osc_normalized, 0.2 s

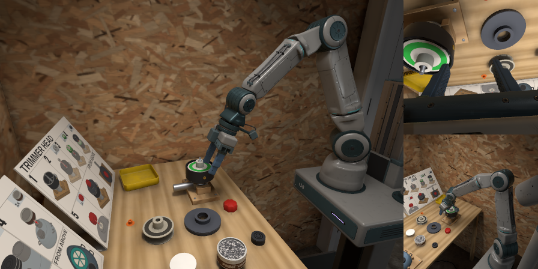R 572 -2 991, 41 0 -91, 0 100 0, 66. Base. Camera 742 654 1341, -20 -92 -34, -98 21 0

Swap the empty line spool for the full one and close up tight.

[0.035, 0.229, -0.169, 0.003, 0.020, 0.108, -0.25, 0.000, 0.000, 0.000]
